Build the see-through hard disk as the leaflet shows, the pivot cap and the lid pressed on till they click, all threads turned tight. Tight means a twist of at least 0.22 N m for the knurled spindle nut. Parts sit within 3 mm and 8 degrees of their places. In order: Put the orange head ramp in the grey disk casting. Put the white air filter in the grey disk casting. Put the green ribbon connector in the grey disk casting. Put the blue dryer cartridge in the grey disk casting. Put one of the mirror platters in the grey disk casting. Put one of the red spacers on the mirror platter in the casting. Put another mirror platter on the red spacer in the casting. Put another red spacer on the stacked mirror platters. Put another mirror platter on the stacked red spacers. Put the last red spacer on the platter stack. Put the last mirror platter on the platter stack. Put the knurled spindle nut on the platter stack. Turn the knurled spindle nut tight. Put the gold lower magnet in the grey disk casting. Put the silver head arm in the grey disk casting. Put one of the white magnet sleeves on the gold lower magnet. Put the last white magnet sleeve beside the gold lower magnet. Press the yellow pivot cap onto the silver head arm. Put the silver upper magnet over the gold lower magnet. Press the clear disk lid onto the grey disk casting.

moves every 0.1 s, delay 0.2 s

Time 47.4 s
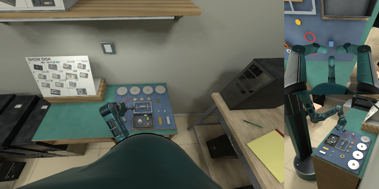C554 R463678330499600500456500410026t500479636i518511637m482510637e490649264 E507554

Re495514508
Re496512506
R500501500e496510505
R500501500e497508505
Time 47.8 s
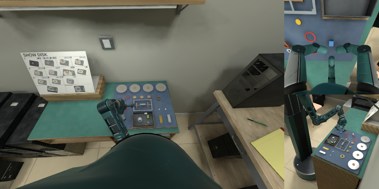C554 R463671330499600500456500410026t500479636i518511637m482510637e488648267 E507554

Re498505503
hold
hold
hold
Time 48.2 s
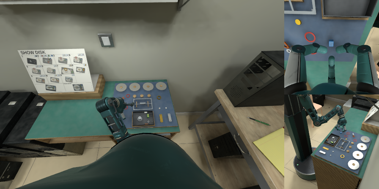C554 R463668330499600500456500410026t500479636i518511637m482510637e487647269 E507554

R501503500
R501505500500501499500
R501509500
R500513500499501500500
R500513500
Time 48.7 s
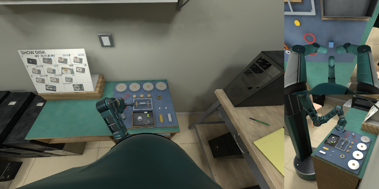C554 R464670330500600500455500411026t500479636i518511637m482510637e487647268 E507554

R500510501
R500507501
hold
hold
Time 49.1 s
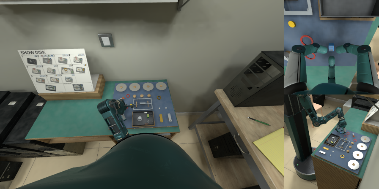C554 R464675330500600499455499411026t500479636i518511637m482510637e488648267 E507554

hold
Rt500505501i495497500m505497500
hold
Ri495497499m505497499
Rt500504499i496497499m504497499
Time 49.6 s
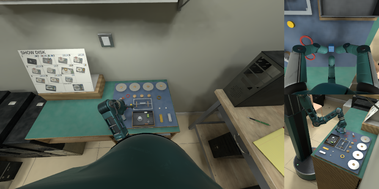C554 R464675330500600499455499411019t500482637i515509637m485509637e489648266 E507554

Rt500500499i499500499m501499499
Rt500501499i498499499m501499499
Ri498499498
R500498500t500502499i497498498m501499499
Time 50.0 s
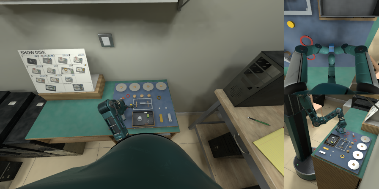C554 R464675330500600499455499411014t500483637i514508637m488507636e489648266 E507554

R503492500
R508485500
R519482501
R532484502
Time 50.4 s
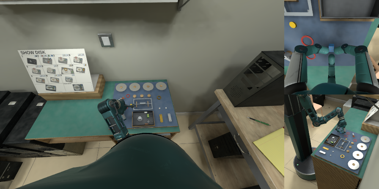C554 R465672330500600499455499411014t500483637i513508637m489506635e489648267 E507554

R543489503
R549495503
R551499503
R551500503501500499500
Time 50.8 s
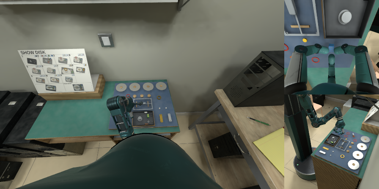C554 R482667331500600499455499411014t500483637i513508637m489506635e494648267 E507554

R548500503
R544499503
R538500503
R531500502
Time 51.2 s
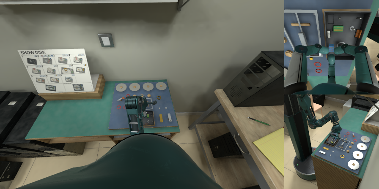C554 R502667333500600500455500411014t500483637i513508637m489506635e500649265 E507554

R524500501
R516500501
R510500501
hold
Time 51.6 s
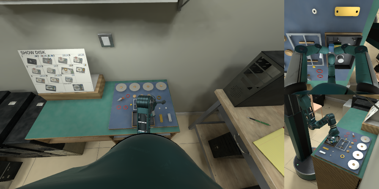C554 R513667333500600500455500411014t500483637i513508637m489506635e503649265 E507554

R502500500
Ri498498499
hold
hold
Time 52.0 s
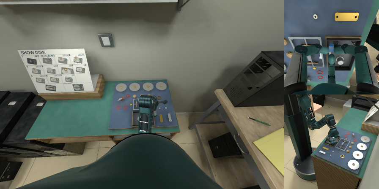C554 R514667333500600500455500411014t500483637i513508637m489506635e503649265 E507554

hold
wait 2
R500501500500499500500
R500503500500498500500
R500505500
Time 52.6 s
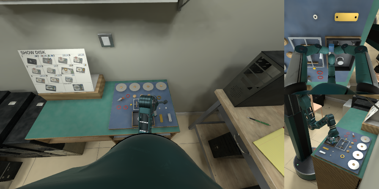C554 R514667333500600500455500411014t500483637i513508637m489506635e503649265 E507554

R500507500
R500509500
R500508500
R500506500
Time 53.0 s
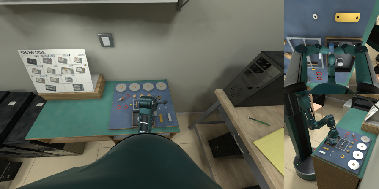C554 R514669333500600500456500410014t500483637i513508637m489506635e503650263 E507554

R500503500
hold
hold
R500500500
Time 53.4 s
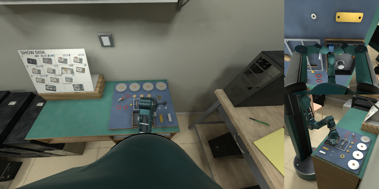C554 R514671333500600500456500410014t500483637i513508637m489506635e503650262 E507554

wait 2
Rt500501499i499499499
Rt500499500i499500500
Ri501501500m499501500
Rt500498500i502501500m498501500
Rt500497500i504502500m495503501
Rt500498500
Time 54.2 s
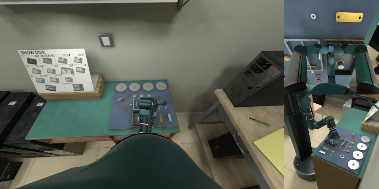C554 R514671333500600500456500410015t500482637i514508637m489507635e503650262 E507554

Rm496502501
hold
hold
R500499500
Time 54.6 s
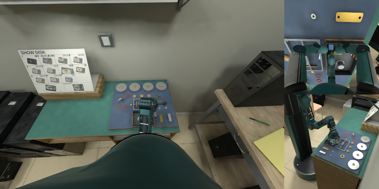C554 R514671333500600500456500410022t500480637i517510637m484509636e503650262 E507554

R500498500
R500497500
hold
hold
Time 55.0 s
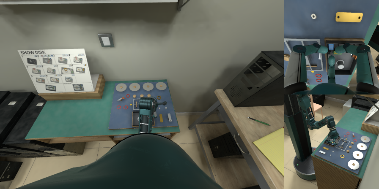C554 R514671333500600500456500410023t500480637i517510637m483510636e503650263 E507554

hold
R500497500t500495499i504502499m495503500
R500495501t500490499i509505499m490506500
R500490504t500487503i513508504m486508505
R500486509500501500500t500486509i515509512m485509512
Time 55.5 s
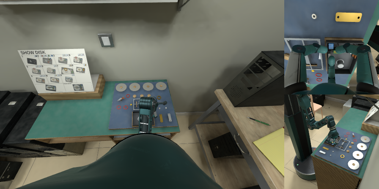C554 R514669333500600500456500410031t500475636i520512636m479512636e503650263 E507554

R500487523500503500500t500483516i513508514m487507514
R500492537499504500500t500482512i515509511m484509511
R499496548500506500500t500482507i516509506m484509506
R499499553500507500500t500485501i514508502m487508502
